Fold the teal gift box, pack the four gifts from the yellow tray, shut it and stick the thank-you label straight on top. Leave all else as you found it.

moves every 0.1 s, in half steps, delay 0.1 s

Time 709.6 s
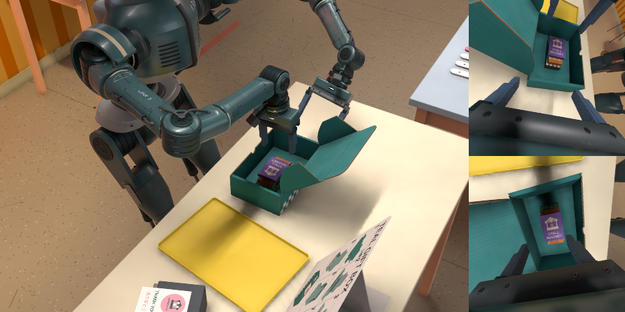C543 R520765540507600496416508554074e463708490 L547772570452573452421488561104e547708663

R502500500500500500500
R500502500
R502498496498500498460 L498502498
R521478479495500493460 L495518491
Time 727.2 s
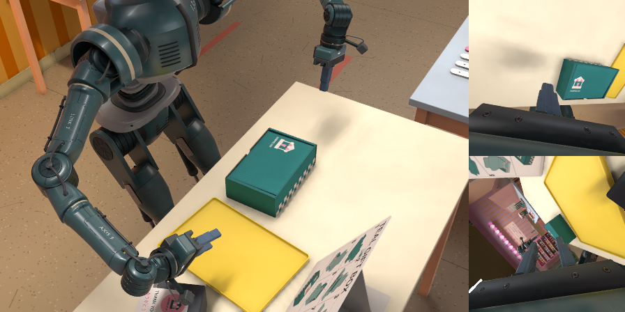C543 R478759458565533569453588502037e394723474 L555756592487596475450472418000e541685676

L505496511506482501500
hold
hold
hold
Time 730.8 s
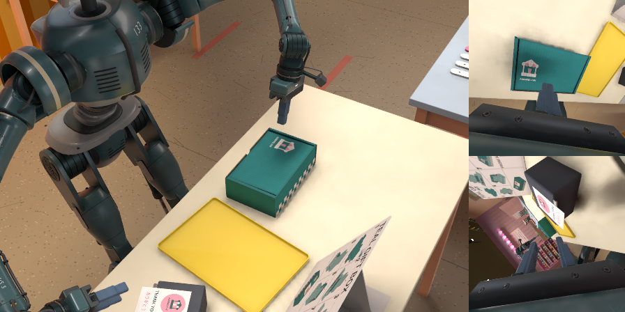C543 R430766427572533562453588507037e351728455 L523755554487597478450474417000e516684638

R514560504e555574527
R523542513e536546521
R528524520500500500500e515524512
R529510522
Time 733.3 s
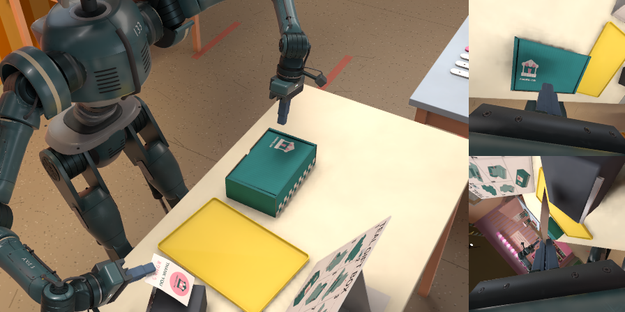C543 R447758440572536560449586509000e355741460 L523755554487597478450474417000e516684638

R556498598502512500500
R556498598502510500500
R558500598500510500500
R558500600500510502500
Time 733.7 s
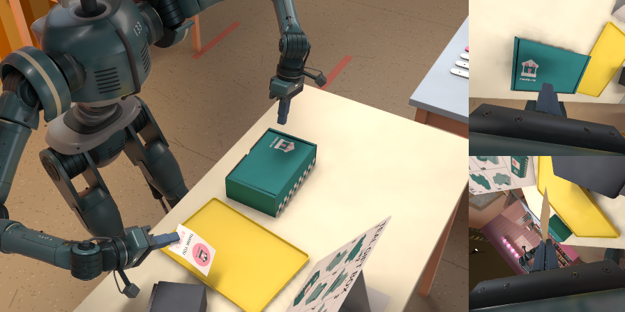C543 R459757461576536555450585514000e351745465 L523755554487597478450474417000e516684638

R556498600502510502500
R556498598502512502500
R556500596502512502500
R556500598502510500500
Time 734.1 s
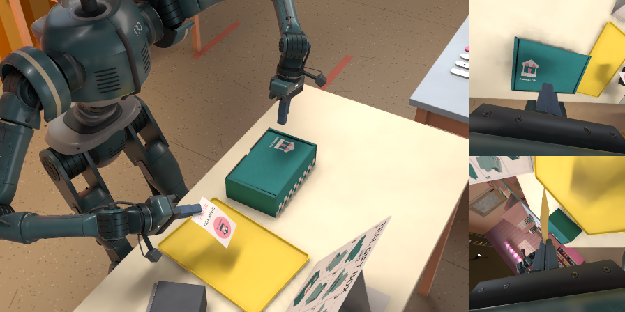C543 R471758481579537549449584518000e354749466 L523755554487597478450474417000e516684638

R556498598500510500500
R554498598500510502500
R556498598502510502500e571550545
R556500598502510502500e577558562
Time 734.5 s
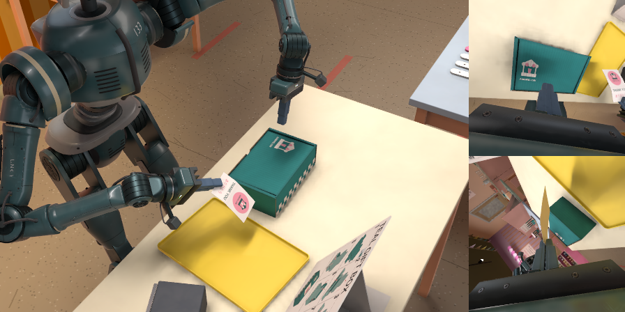C543 R482758502582538543450584522000e365755469 L523755554487597478450474417000e516684638

R556498598502512502500
R554498596500512502500
R554500596500512502500
R554502594500512502500
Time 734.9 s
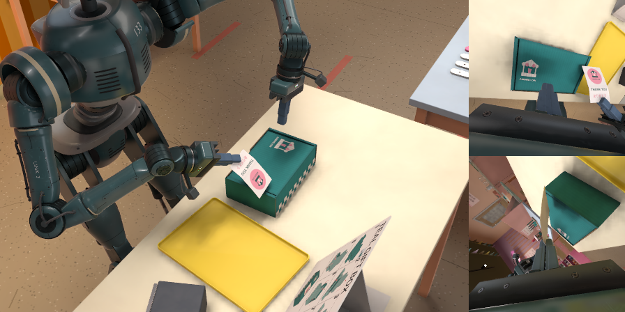C543 R494758523585539537451583527000e382766484 L523755554487597478450474417000e516684638

R550500585500510502500
R541498572500508502500
R525498544
hold
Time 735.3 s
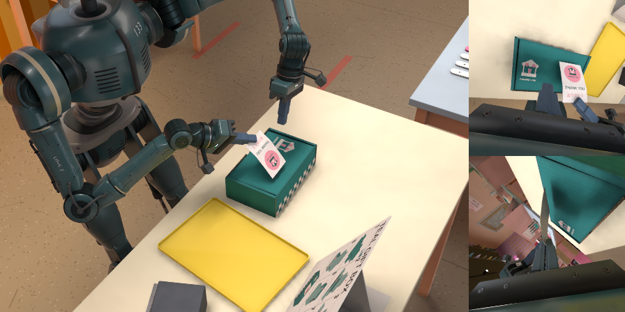C543 R504758541586540531451582530000e395771501 L523755554487597478450474417000e516684638

hold
hold
R502528500
R504554502 L501502496
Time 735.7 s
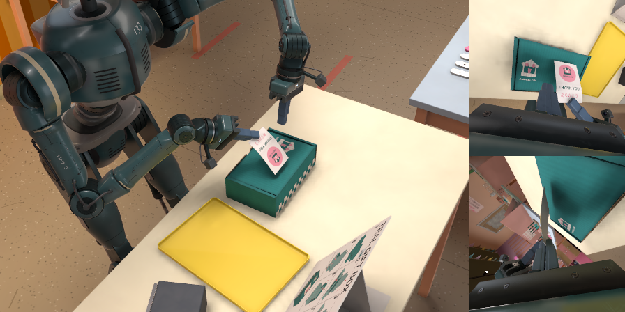C543 R506758543587540530451582530000e396771503 L523755554487597478450474417000e516684638

R501560504 L497512473
R498548504 L495524447
R494542501 L493536429
R494536501 L496546423
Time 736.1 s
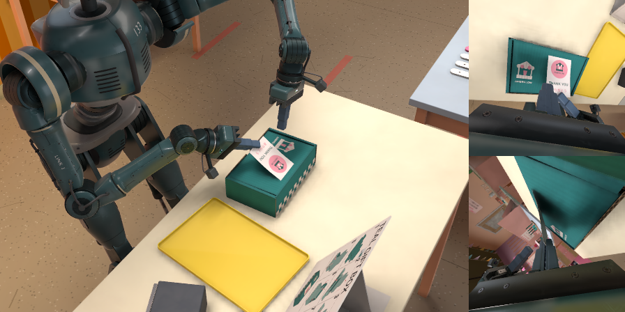C543 R506768543587540530451582530000e392772504 L522758549487597478450474417000e518684632

R496522503 L497560433
L497572447e511526433
L499570464e507526446
L501562476e505528464
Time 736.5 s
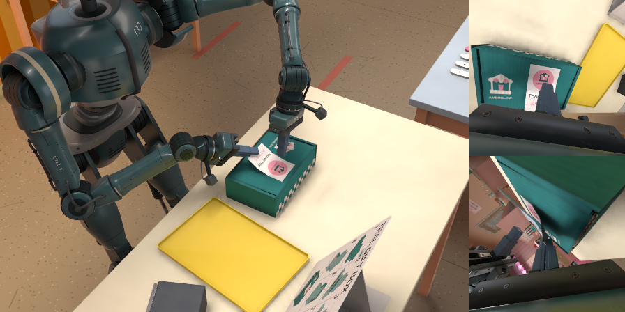C543 R505773544587540530451582530000e390773505 L521770535487597478450475417000e521688616

L502548488e503524478
R500500500500502500514 L501536496e502518488
L500518500e501508496
Le500504498
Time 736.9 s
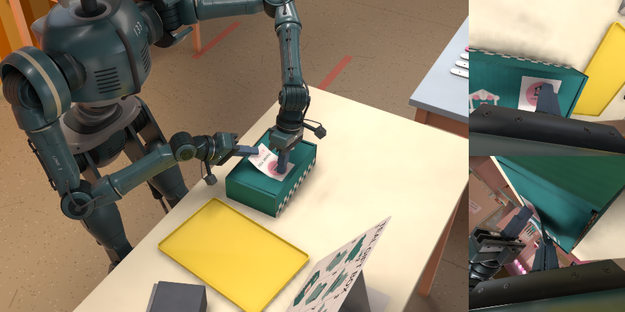C543 R505773544587540530452582531002e390773505 L521780531487597478450474417000e522692610

hold
hold
hold
R498500500
R483492494
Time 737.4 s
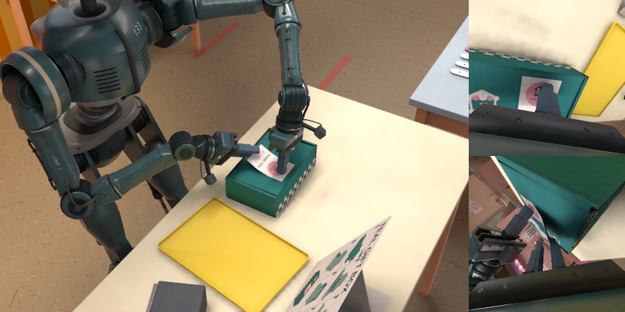C543 R505773544587540529452582531014e390773505 L521780531487597478450474417000e522692610

R463482487502500502500
R450470479507500509500
R447458475510498515540 L498508502
R445454459513498522540e489488460 L496494503
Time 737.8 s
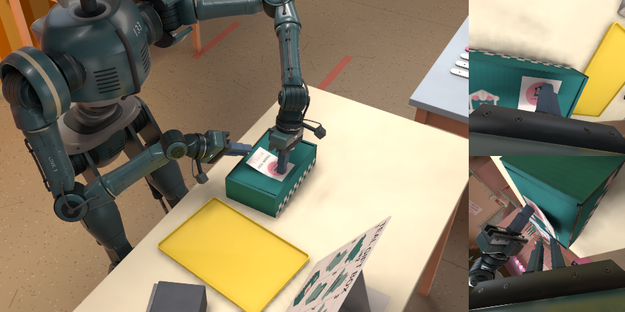C543 R498769542586541530450580533014e385774503 L521780531487597478450474417000e522692610

R445454442515500526540 L491480507
R445458426515500524534 L478480513
R446462418514500520500 L467490520
R451470423510500515500 L471508518
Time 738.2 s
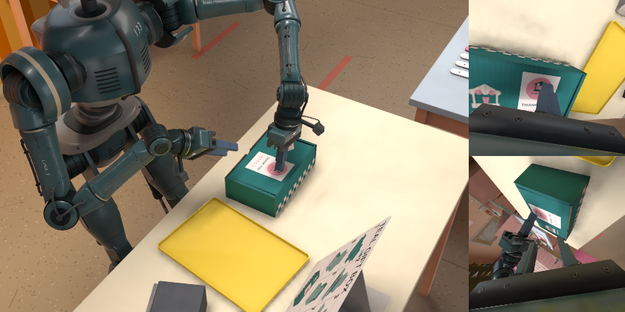C543 R486760531578551535438567540044e382770492 L519777533487597478450474417000e522690612

R462474437508500513500 L487516510
R479486463 L496522503
R492496485 L498520500
L500512500
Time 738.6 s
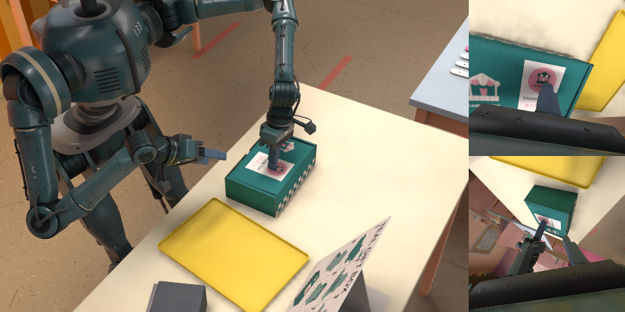C543 R478754518573556538432559544060e378765482 L515780535487597478450474417000e522691614

L500508500
L498494502e501510510
R502500500 L491480505
L478478515
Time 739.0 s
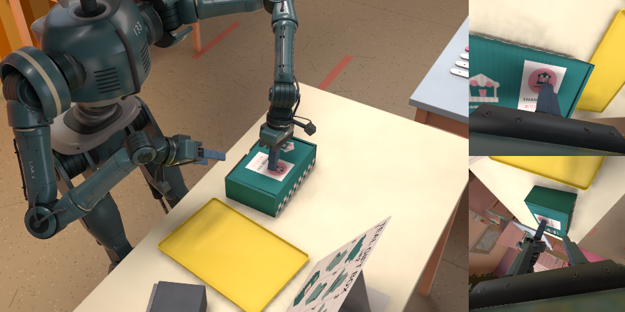C543 R478754518573556538432559544060e377765482 L515780535487597478450474417000e522692614

L467488520
L472508517
L485520508
L496522503
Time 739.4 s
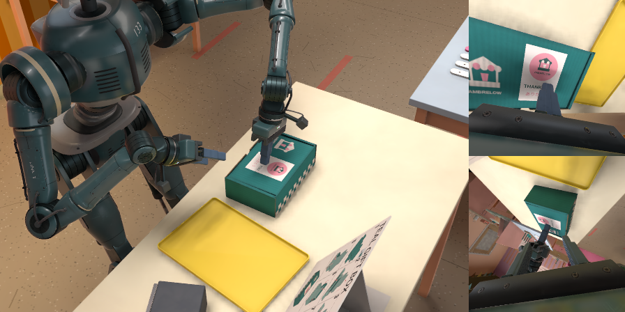C543 R478754518573556538432559544060e378765482 L510777538487597478450474417000e522691618

L498520502
hold
L500506500
L498492502
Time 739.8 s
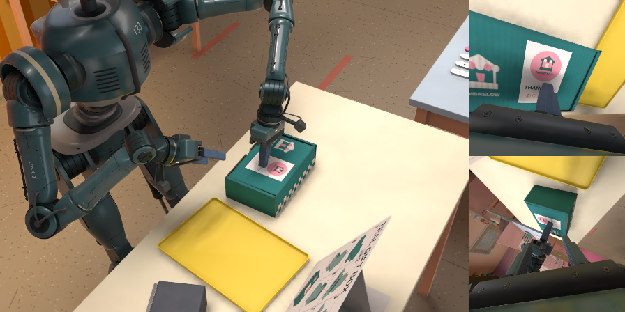C543 R478754518573556538432559544060e377765482 L509780539487597478450474417000e522693618

L493478505
L478476513
L465490520e498486518
L472508517e499494508
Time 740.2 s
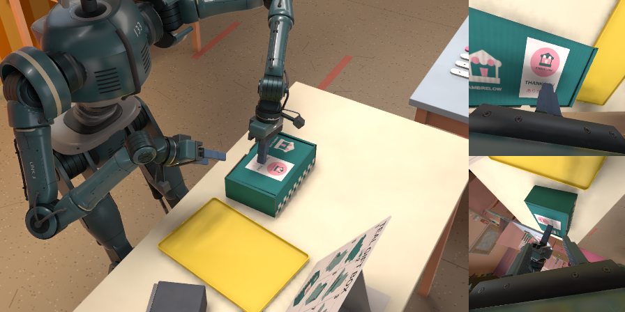C543 R478754518573556538432559544060e377765482 L507777540487597478450474417000e522691620

L487518508e500504498
L496524503e502510498
L500520500e501506492
L500510500e501504496
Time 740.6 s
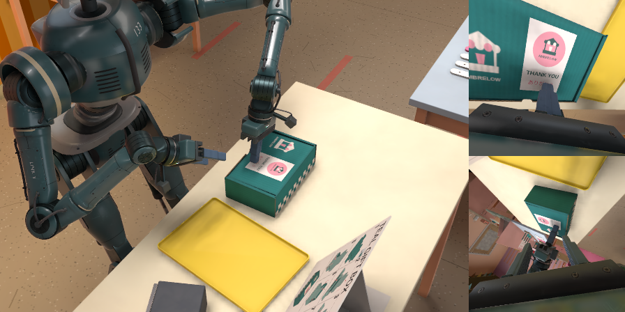C543 R478754518573556538432559544060e378765482 L503780542487597478450474417000e522692620

L500508500
hold
hold
hold
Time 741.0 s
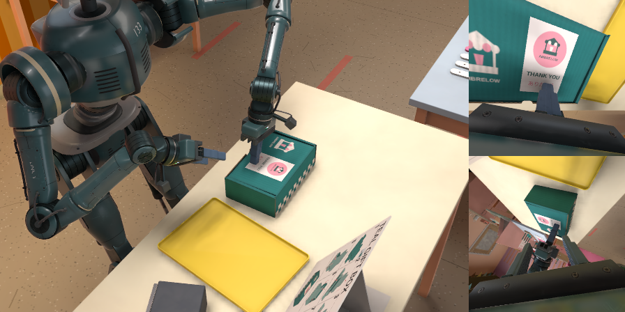C543 R478754518573556538432559544060e378765482 L503780542487597478450474417000e522692620

hold
R502502500
hold
hold
R502500498
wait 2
L500482502
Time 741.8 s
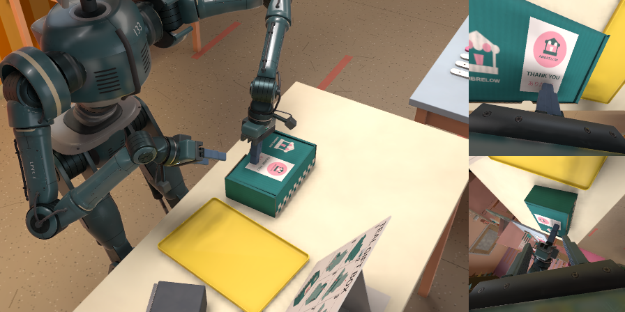C543 R478754518573556538432559544060e378765482 L503780542487597478450474417000e522692620

L501456506500500500540
L511440526498500500540
L521442553500502500540
L531448575500500500540
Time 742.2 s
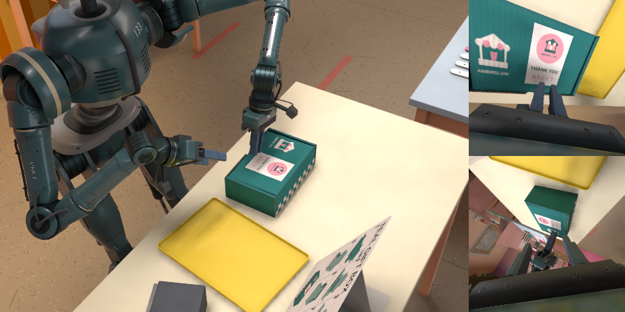C543 R478754518573556538432559544060e378765482 L505772546487597478450474417016e521689625

L532452581500500500539
L533456585
L535456585
L535456585
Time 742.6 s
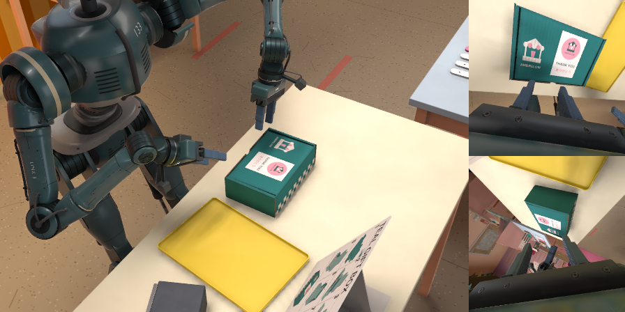C543 R478754518573556538432559544060e378765482 L512762563487596477450474417052e514690646

L533456585
L531462575
L525470560
L516482534
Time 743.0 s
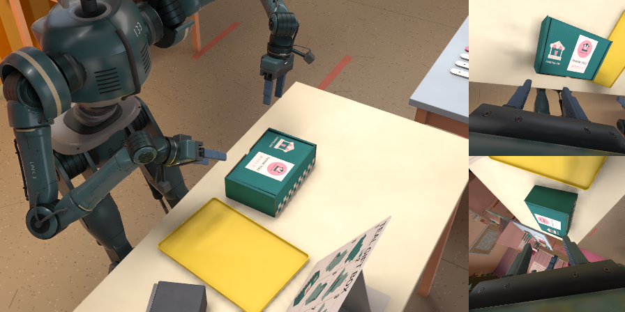C543 R478754518573556538432559544060e378765482 L518753579487596477450473418060e504696663

L506494513
hold
hold
hold
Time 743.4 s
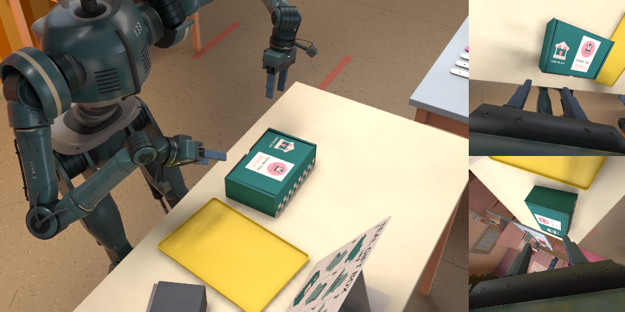C543 R478754518573556538432559544060e378765482 L519751582487597477450474417060e501698666

hold
hold
hold
hold
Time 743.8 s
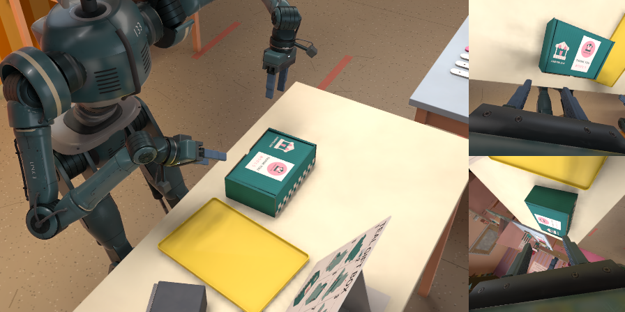C543 R478754518573556538432559544060e378765482 L519751582487597478450474417060e501697666

hold
hold
hold
hold
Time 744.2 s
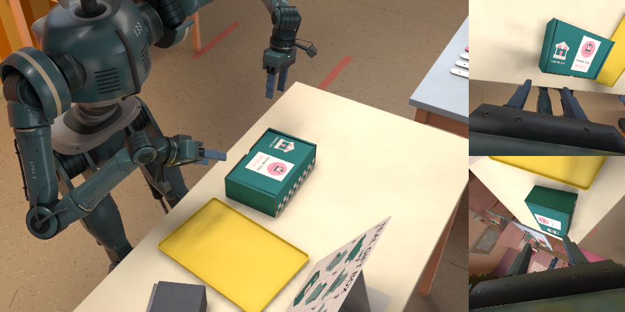C543 R478754518573556538432559544060e378765482 L519751582487597478450474417060e501697666

done
